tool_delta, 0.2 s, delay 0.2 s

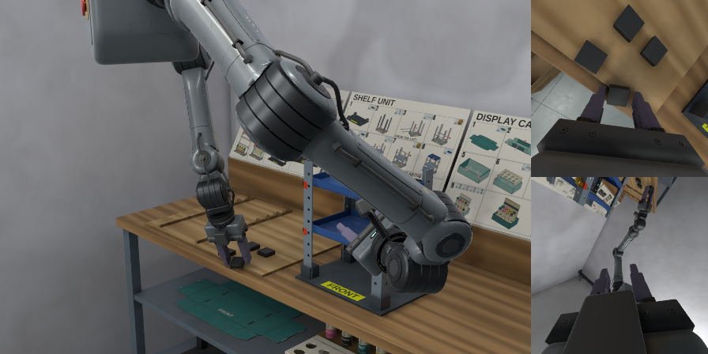R 148 414 1127, -30 0 95, -70 68 -22, 38. L -81 728 1708, 26 94 23, 93 -18 -31, 48. Base. Camera 754, 0 28 96, 100 1 0

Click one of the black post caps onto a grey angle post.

R500500500 L498499506500500500460 B500500500
